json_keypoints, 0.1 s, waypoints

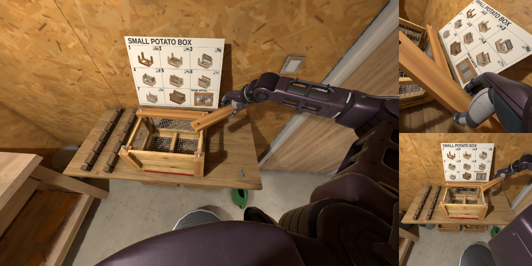R 504 -223 290, 4 4 -100, 93 37 5, 38, tips 12 13 104, 18 64 105, 3 65 105, -10 65 102, -23 60 92. Base. Head -11 54. Camera 123 -21 701, 57 -11 -81, -20 -98 0
{"arm": {"points": [499.9, -228.5, 410.3, 477.2, -234.1, 289.0, 531.3, -212.3, 291.9], "thumb": [11.6, 13.3, 104.4], "index": [17.9, 64.0, 105.5], "middle": [3.0, 64.7, 105.5], "ring": [-10.1, 65.3, 102.5], "little": [-23.4, 60.2, 91.7]}, "base": [0.0, 0.0, 0.000], "head": [-0.199, 0.950]}

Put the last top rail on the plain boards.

{"arm": {"points": [499.7, -227.8, 411.0, 483.9, -231.2, 290.1, 524.1, -214.9, 292.2], "thumb": [12.1, 40.5, 96.5], "index": [17.4, 49.1, 102.3], "middle": [3.3, 55.6, 103.2], "ring": [-10.5, 62.3, 101.6], "little": [-23.3, 60.6, 91.6]}, "base": [-9.2, 44.8, -0.037]}
